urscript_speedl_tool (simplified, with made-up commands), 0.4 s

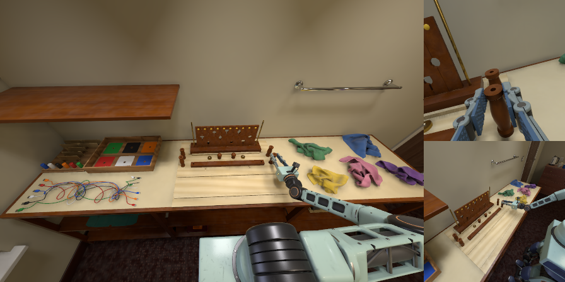R 411 716 578, -4 21 98, 100 0 4, 28. Base. Camera 814, 0 70 71, 100 0 0

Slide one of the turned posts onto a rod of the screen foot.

speedl(in_tool([0.074, -0.006, -0.015, -0.04, 0.02, -0.01]), a=5)
rq_move(218)
set_base([0.000, 0.000, 0.000])
